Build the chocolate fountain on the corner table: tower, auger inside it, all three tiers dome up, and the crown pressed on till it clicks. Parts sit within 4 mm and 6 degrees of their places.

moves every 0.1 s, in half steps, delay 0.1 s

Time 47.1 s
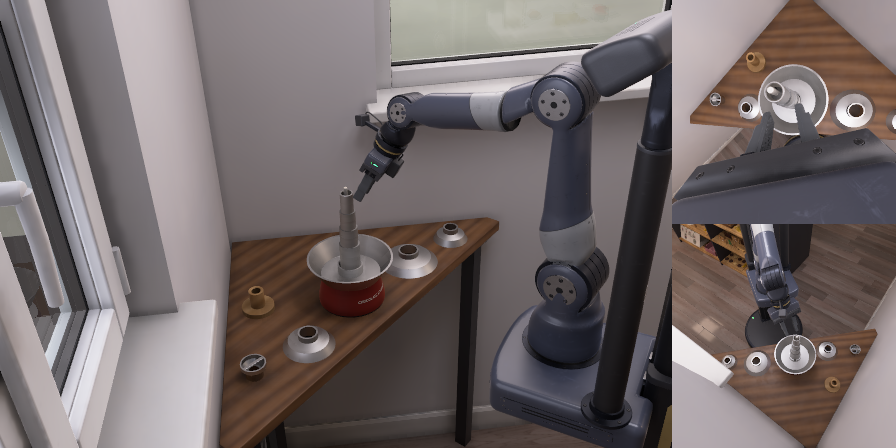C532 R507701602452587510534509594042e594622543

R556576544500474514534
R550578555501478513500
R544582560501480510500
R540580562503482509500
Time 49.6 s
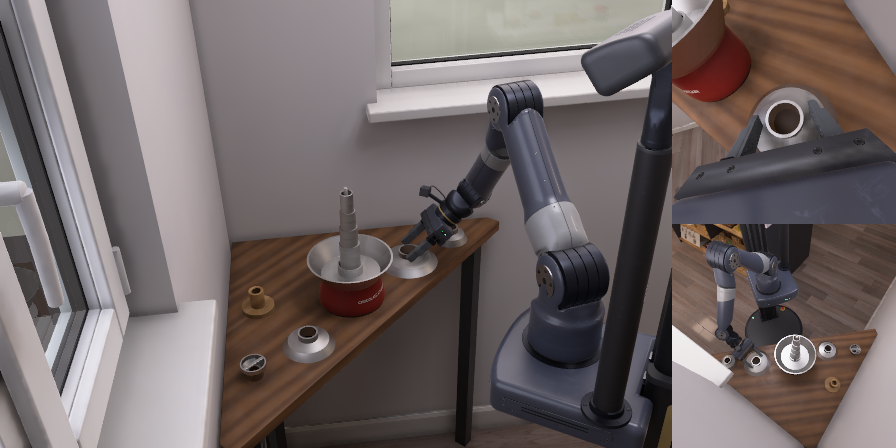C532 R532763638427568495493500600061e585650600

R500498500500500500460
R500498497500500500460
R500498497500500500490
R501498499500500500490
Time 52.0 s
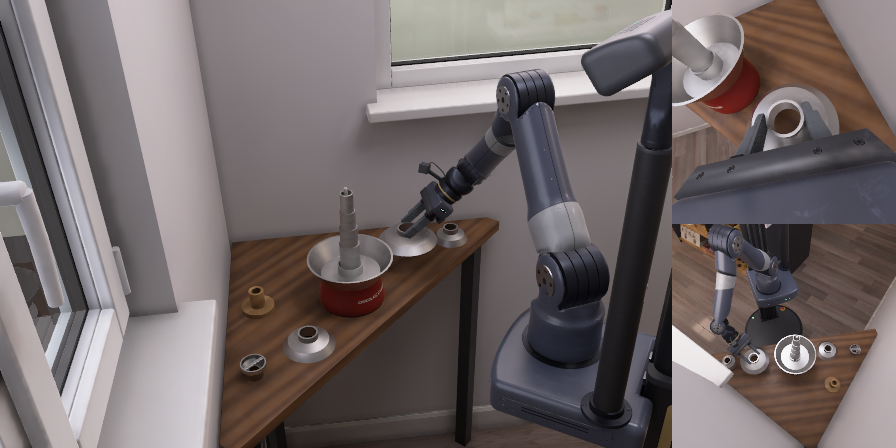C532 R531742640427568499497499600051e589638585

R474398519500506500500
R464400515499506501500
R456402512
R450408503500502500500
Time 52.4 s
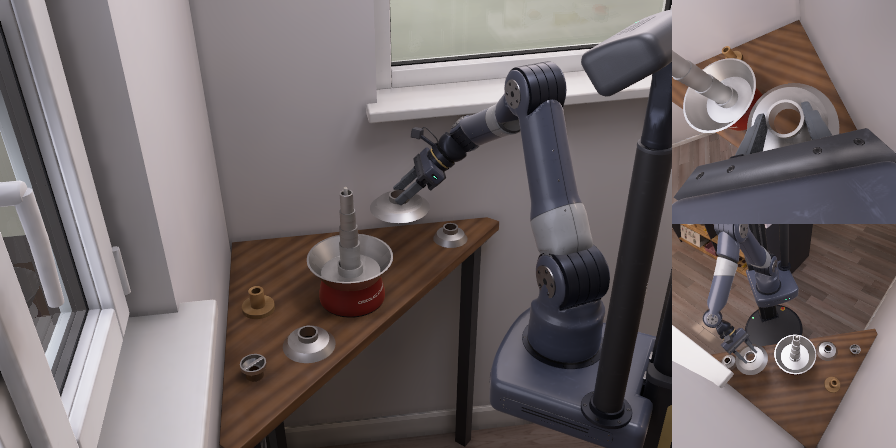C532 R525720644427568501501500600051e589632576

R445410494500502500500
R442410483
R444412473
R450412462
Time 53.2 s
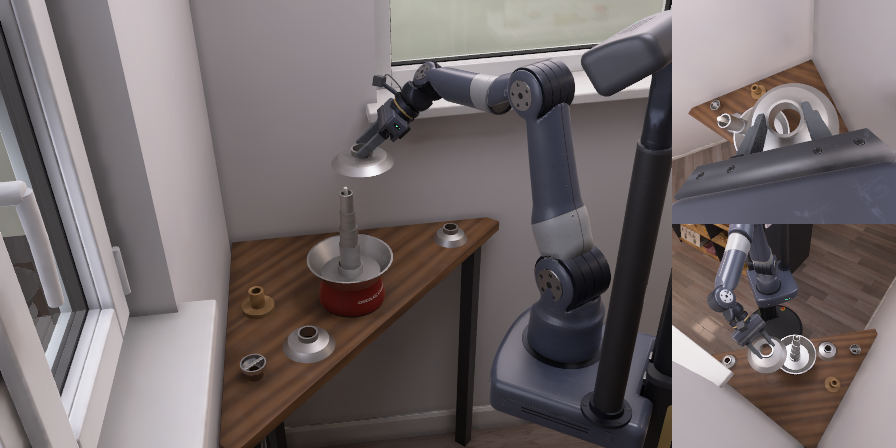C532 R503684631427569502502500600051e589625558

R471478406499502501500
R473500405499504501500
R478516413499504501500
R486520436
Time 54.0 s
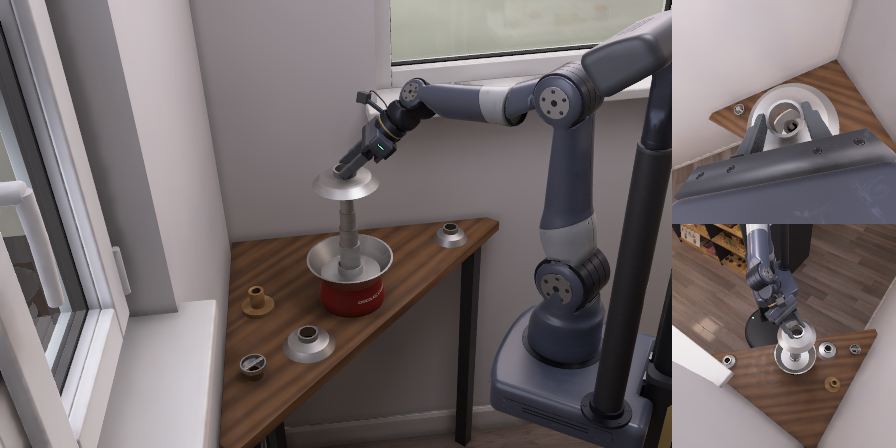C532 R494684604427568504506500600051e595622543

R501500501
R501502501
R500516500
R501536499
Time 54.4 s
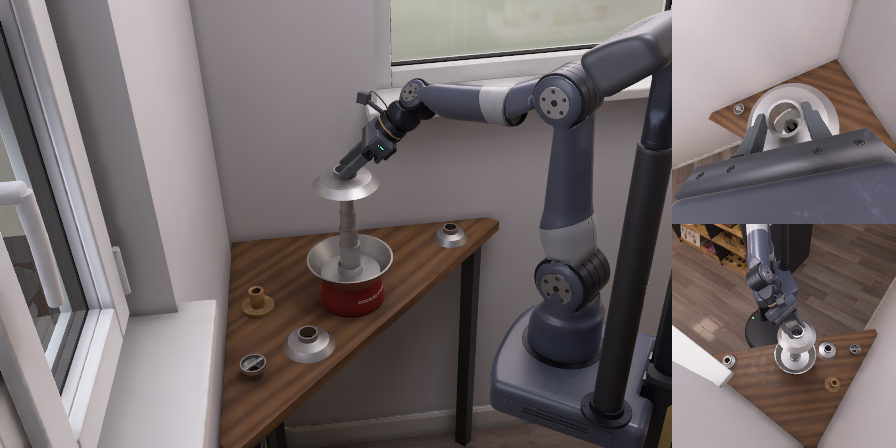C532 R494685604427568504505500600051e594622544

R501560499
R501578501
R501588501
R501586501
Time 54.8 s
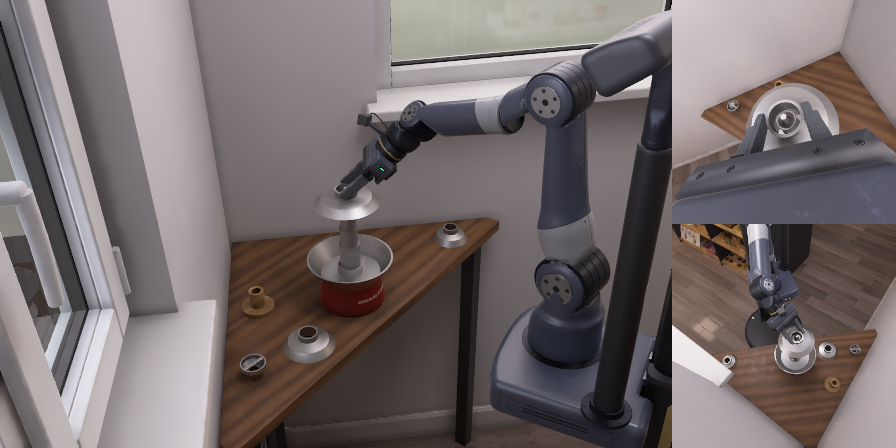C532 R494699604427568504505500600051e592622546

R503568500
R503548500
R503524500
hold
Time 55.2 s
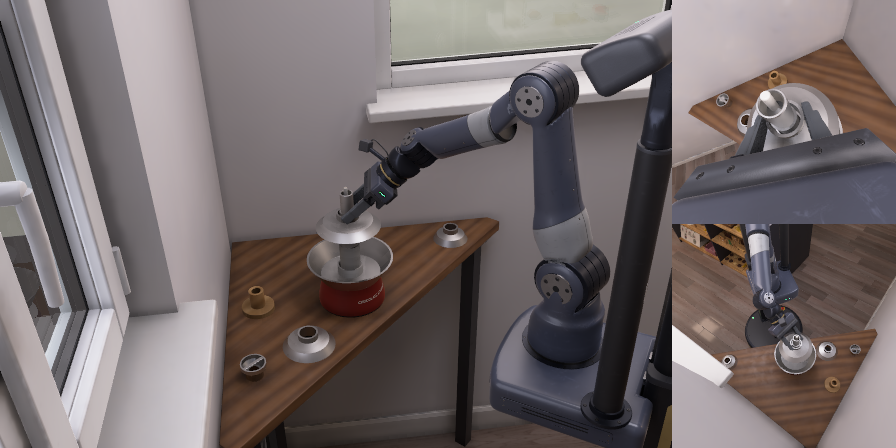C532 R494712604427568504505500600051e586624552

hold
R501498499
R501500499
R501508499501500501500
R501516499
R501522499
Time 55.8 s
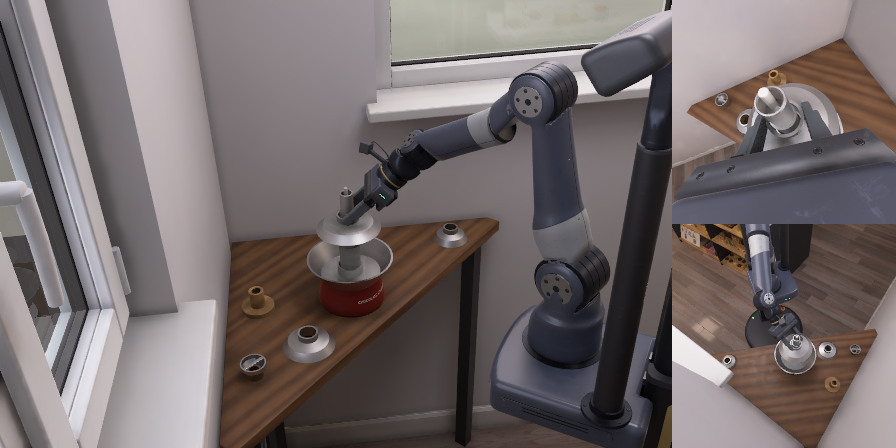C532 R494714604426568504505500600051e585625553

R500528500
R500538500
R501546499
R503536500
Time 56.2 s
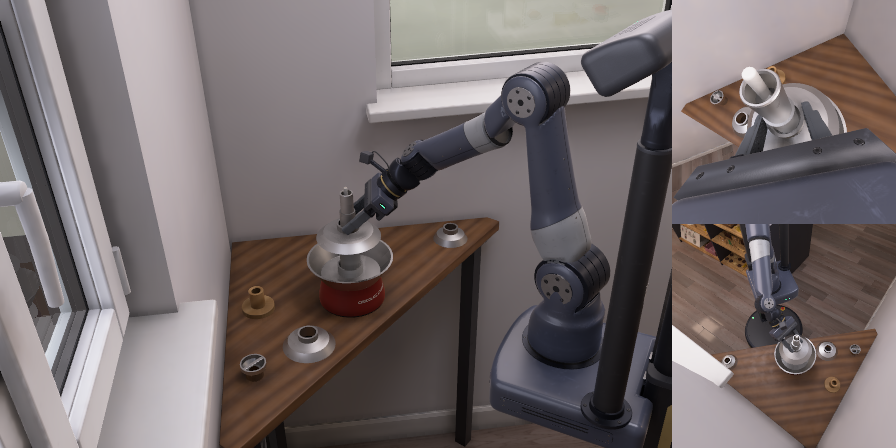C532 R494721604426568504505500600051e581626556

R503524500
hold
R500502500
R500500500
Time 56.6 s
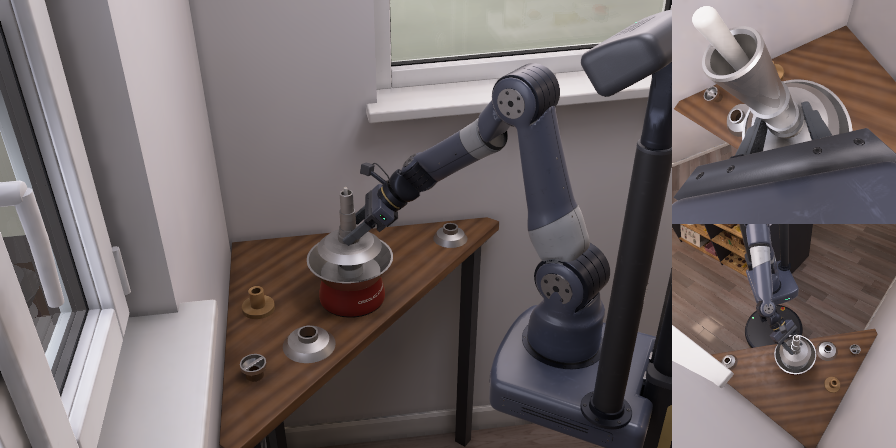C532 R494726604426568504505500600051e580627558

hold
R501500499500500500517
hold
hold
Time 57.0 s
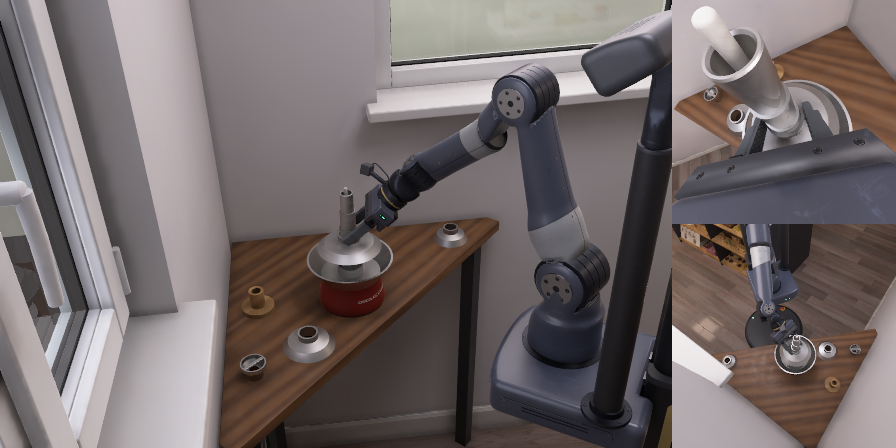C532 R494726603426568504505500600061e580627558

hold
hold
hold
R516488499
R534476498499504499500
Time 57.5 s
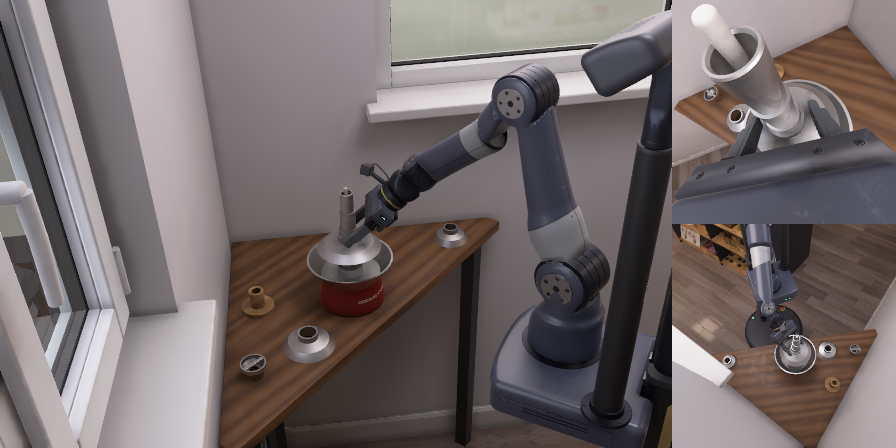C532 R495725603427568504505500600068e581627557

R552468494496512493503
R561472489492520488500
R554482484490528487500
R536496477489532486500
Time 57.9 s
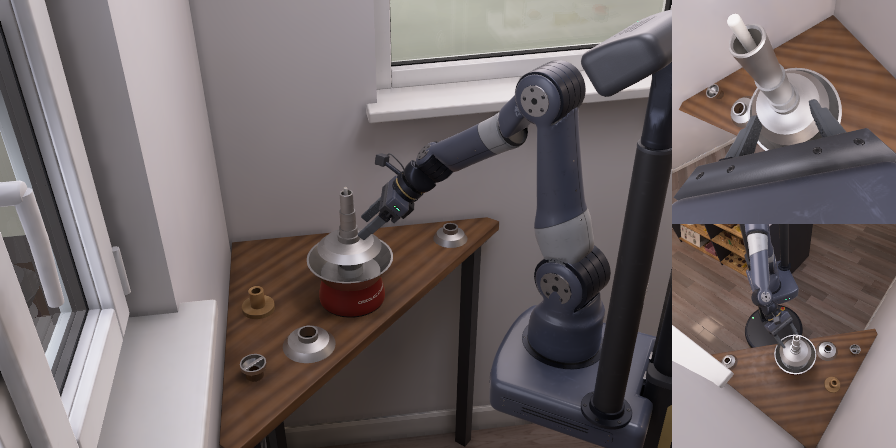C532 R507720601432573510519504598071e591623548

R518504464488534484500
R504506449488532484500
R492508430488528487500
R482510418490524490500
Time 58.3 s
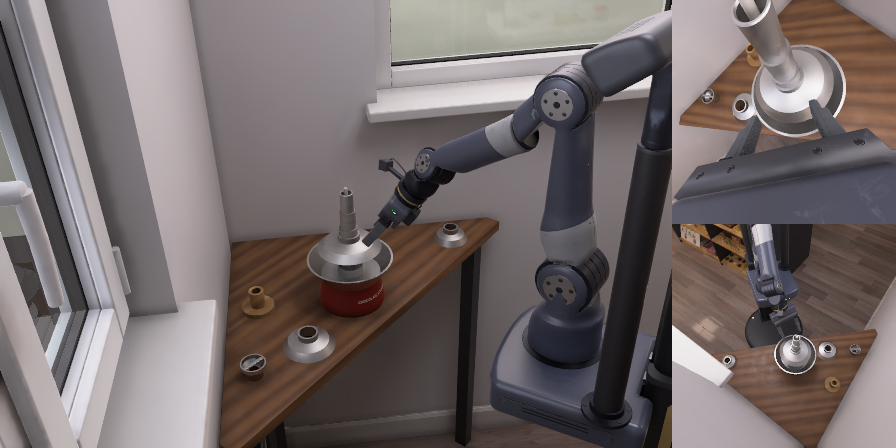C532 R508721590444581518542509590071e595622541

R477514412492522488500
R470518413495520489500
R455528418497522489500
R444540427500522489500
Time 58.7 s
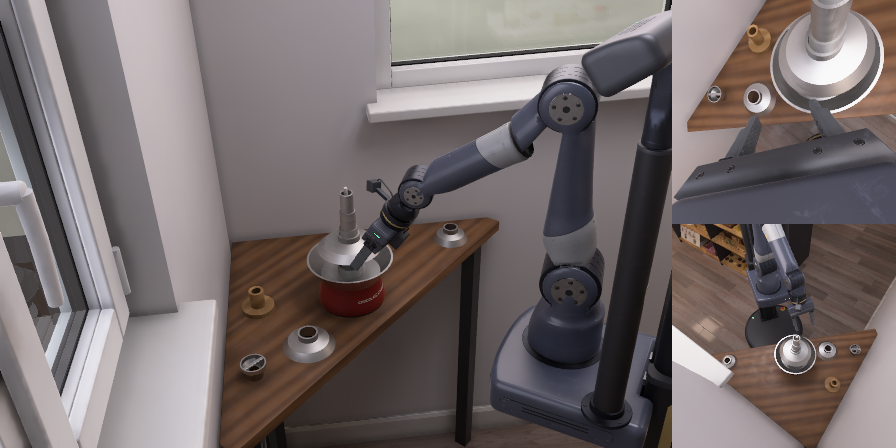C532 R500725571454586523556508582071e590622539

R433554445502522493500
R429566463503518494500
R427576478503514494500
R427580490503510497500
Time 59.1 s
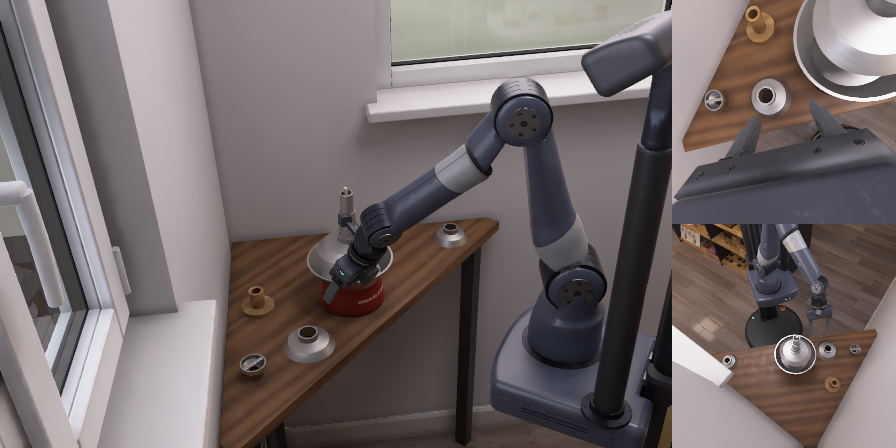C532 R485739562463588531567502574071e567629538

R431580503504504499500
R436574511504498502500
R452556513503496503500
R470534509
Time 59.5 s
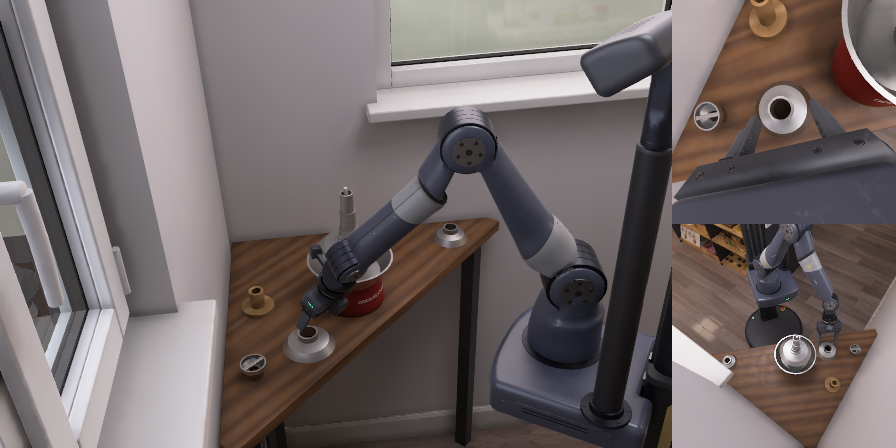C532 R471755563464587534567500574071e548640538

R487514507501498501500
hold
hold
hold
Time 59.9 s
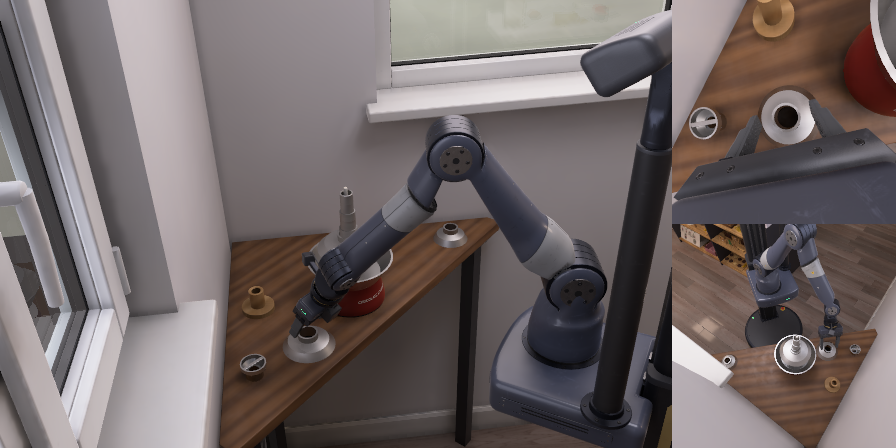C532 R469757564463586534567499574071e545642539

hold
hold
hold
R503498503
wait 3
R500512500499500501500
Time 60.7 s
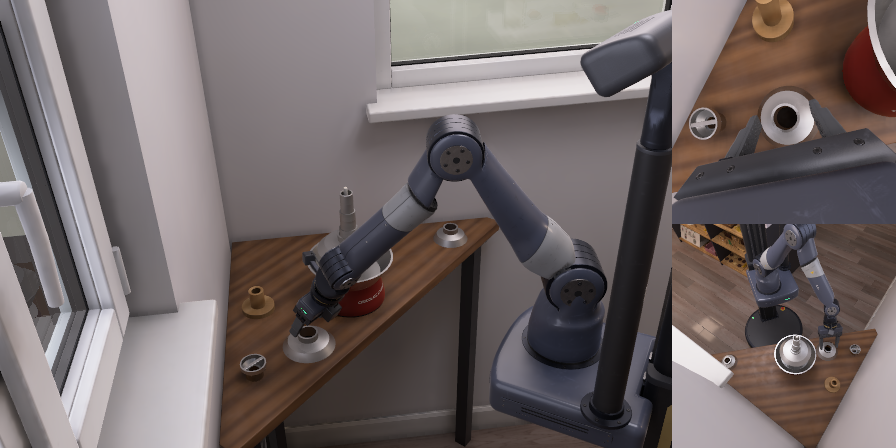C532 R469757564463586534567500574071e545642539

R497526500499500501484
R499532501
R501528501
R503516500
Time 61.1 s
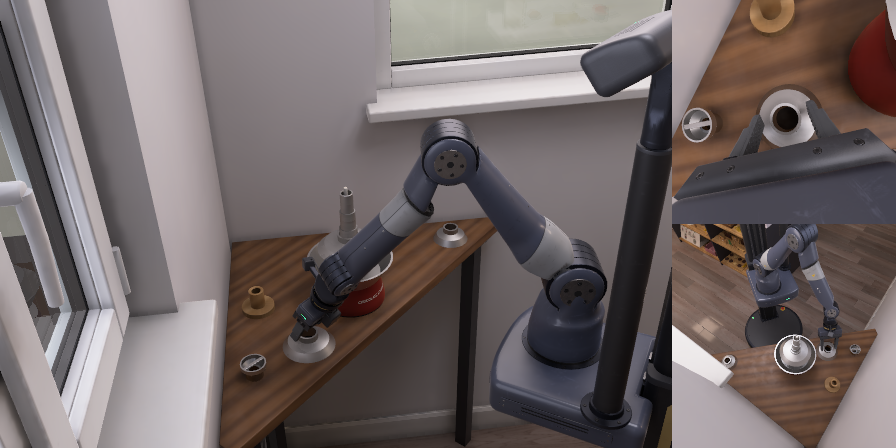C532 R468763564462586533567500574055e541645539

hold
hold
R501498501500500500460
R501498501500500500460
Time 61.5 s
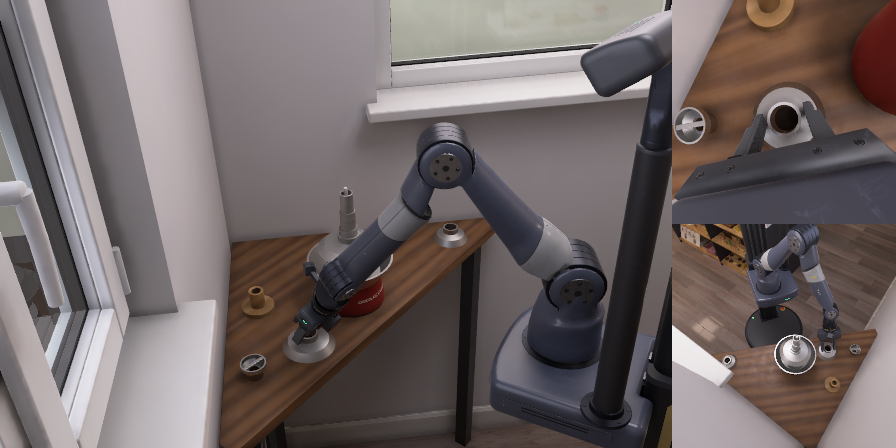C532 R468764564462586533567500574055e541646539

R503498500500500500460
R503498500500500500490
R503498500500500500490
R501498501500500500490
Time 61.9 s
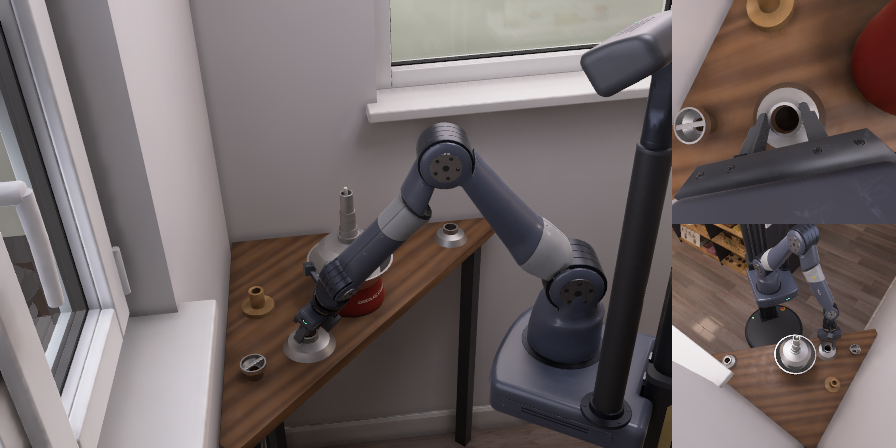C532 R468764564463586534567500574045e541646539

hold
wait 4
R503482500
R503460500
R504432499
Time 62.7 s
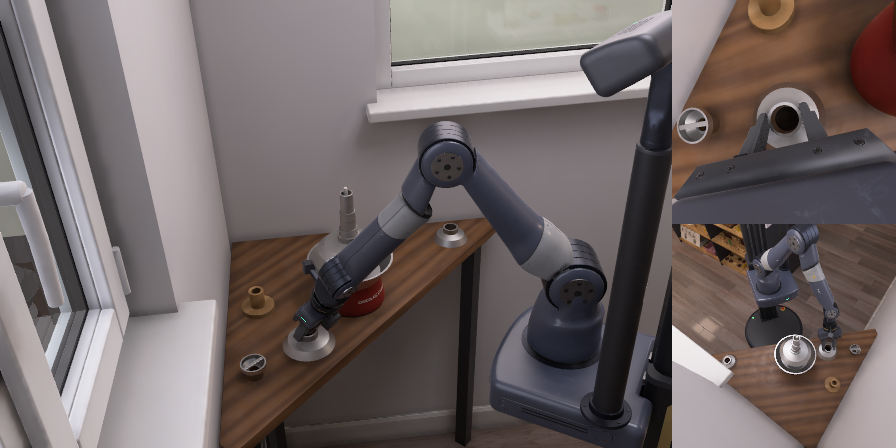C532 R468760564463587534567500574045e543643539

R506410500
R507396502
R507390504500502500500
R508390509
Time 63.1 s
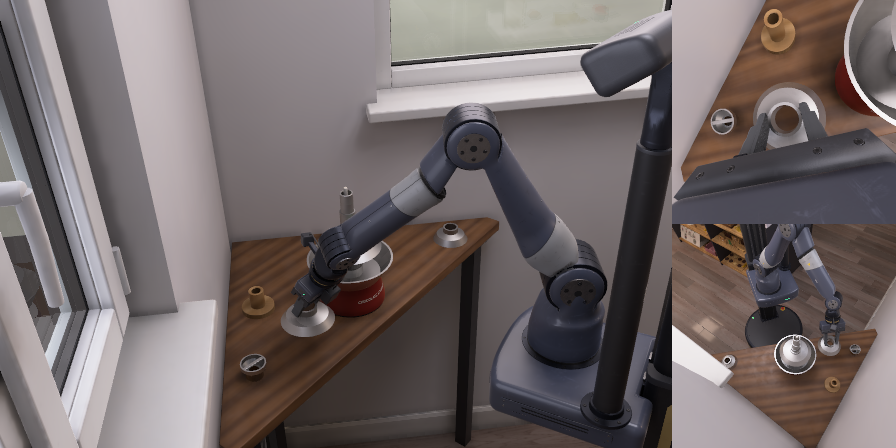C532 R469739564463586534567500574045e556634538

R510392513500502500500
R512392519
R515394524500502500500
R516396532
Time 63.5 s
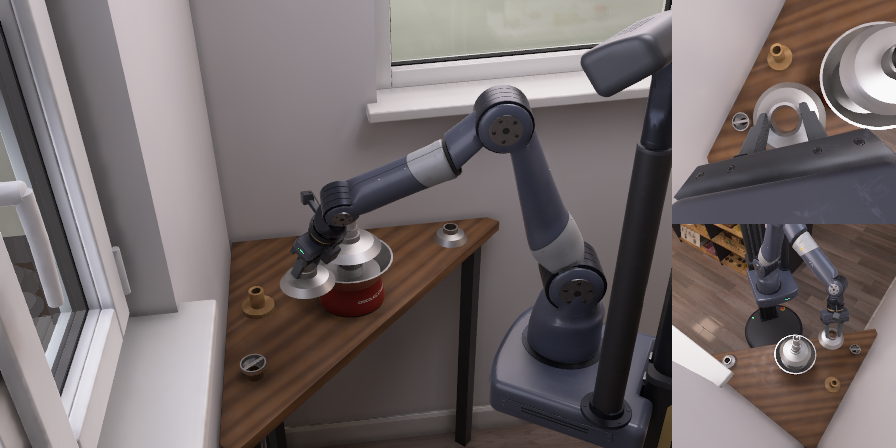C532 R472716568463587534568500573045e569628538

R520398536
R525402540
R530404546500498500500
R536414552
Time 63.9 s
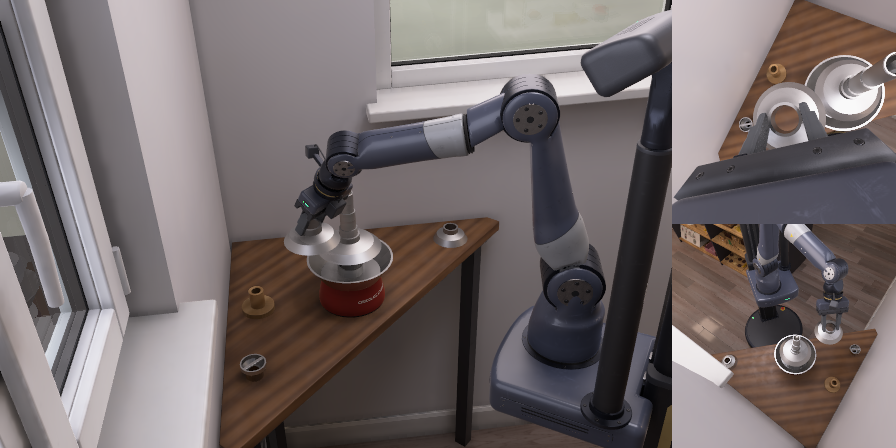C532 R477694576463587534568500574045e579624539

R541422560
R546438572
R550460582500502500500
R552488586
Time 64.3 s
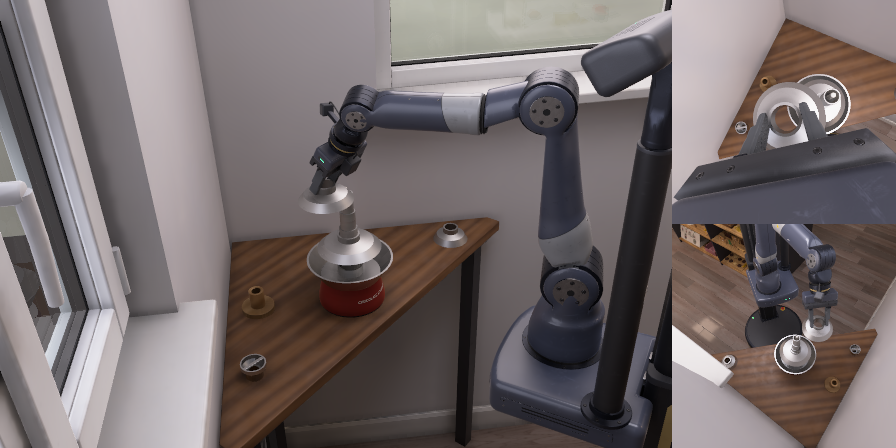C532 R487681591463587533568501574045e587623541

R548510579
R535518557501500501500
R523516536
R512508519
